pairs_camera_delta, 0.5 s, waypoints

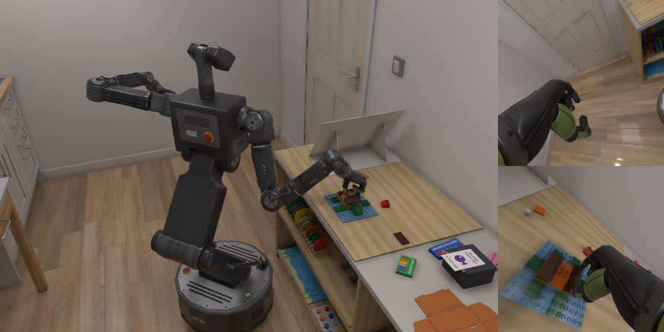R 434 116 1752, 4 85 53, 96 -18 21, 23, tips 15 20 124, 15 72 126, 6 43 74, -10 40 66, -21 39 59. L -408 -296 2208, 5 84 53, -78 36 -51, 18, tips 17 -24 106, 17 -70 108, 7 -44 74, -10 -40 66, -21 -39 59. Base. Camera 1118, -5 -85 -52

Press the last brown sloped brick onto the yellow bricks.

R: position x=-1 y=+8 z=+5 grip=-19 thumb thumb_x=+3 thumb_y=+36 thumb_z=-13 index index_x=+6 index_y=-38 index_z=-15 middle middle_x=+0 middle_y=+0 middle_z=-3 ring ring_x=+0 ring_y=+0 ring_z=-3 little little_x=+1 little_y=+0 little_z=-2 | L: position x=-1 y=+0 z=+0 grip=+1 thumb thumb_x=+0 thumb_y=+0 thumb_z=+1 index index_x=+0 index_y=+0 index_z=+0 middle middle_x=+0 middle_y=+0 middle_z=+0 ring ring_x=+0 ring_y=+0 ring_z=+0 little little_x=+0 little_y=+0 little_z=+0 | base forward=+0 left=+0 turn_left=+0.0
